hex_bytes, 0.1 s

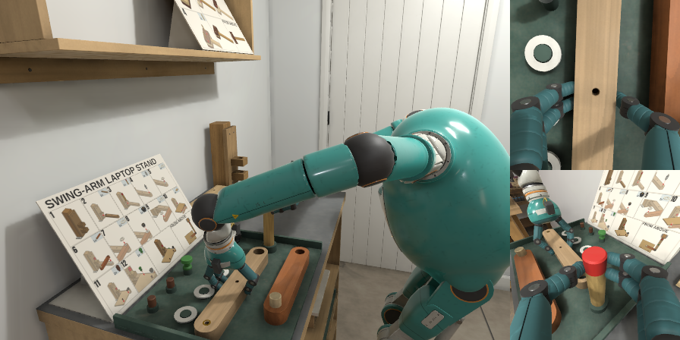R 32 370 857, -79 35 -50, -53 0 85, 22, tips 0 -20 144, 12 20 146, -12 19 146. L -61 475 651, 14 94 31, 93 -1 -38, 44, tips 0 31 145, 12 -30 146, -12 -30 146. Base. Camera 510, -1 29 96, 100 3 0

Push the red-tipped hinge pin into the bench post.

8368007EC800800800F0E8008008008008008008008008008188017C1800800800C4C800800800800800800800800800800800800
